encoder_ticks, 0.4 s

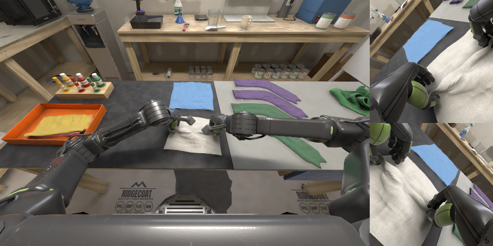R joints 76 51 -93 132 -142 74 -103, 414 -132 17, 1 1 -100, 98 19 1, 0, tips 16 40 123, 21 54 126, 4 55 124, -12 50 122, -27 52 110. L joints 50 27 -60 120 31 -95 57, 439 45 20, -4 0 -100, -97 23 3, 34, tips 15 -22 124, 21 -71 125, 4 -71 125, -12 -71 121, -28 -74 109. Torso joints 354. Base. Head 0 52. Camera 97 -1 495, 61 0 -79, 0 -100 0
2913,2630,991,3545,430,2890,878,0,16,40,123,21,54,126,4,55,124,-12,50,122,-27,52,110,2617,2355,1361,3409,2397,970,2693,34,15,-22,124,21,-71,125,4,-71,125,-12,-71,121,-28,-74,109,354,0,0,2048,2048,2640

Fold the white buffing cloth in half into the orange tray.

2913,2630,991,3544,430,2890,878,0,18,55,117,20,42,121,4,53,123,-12,50,122,-27,52,110,2611,2356,1357,3406,2389,978,2693,34,15,-22,124,21,-71,125,4,-71,125,-12,-71,122,-28,-74,109,354,0,0,2048,2049,2640
